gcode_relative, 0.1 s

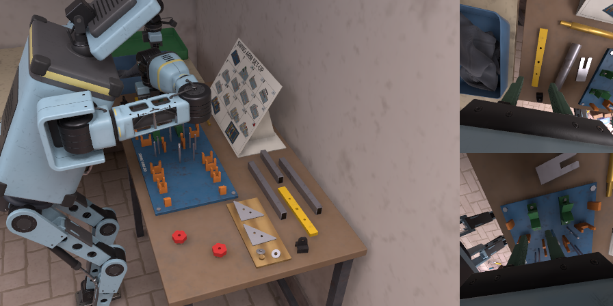R 324 85 120, 0 0 -100, 100 1 0, 36. L 397 401 180, -1 0 -100, -4 -100 0, 51. Base. Camera 92 -1390 1036, 27 76 -60, 95 -32 2

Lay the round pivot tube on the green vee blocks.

T1 G91 G1 X4.9 Y-26.4 Z6.5 A0.1 B-0.1 C0.3 S35.8
T2 G91 G1 X-2.2 Y-23.1 Z-15.2 A0.1 B-0.3 C-0.6 S46.2
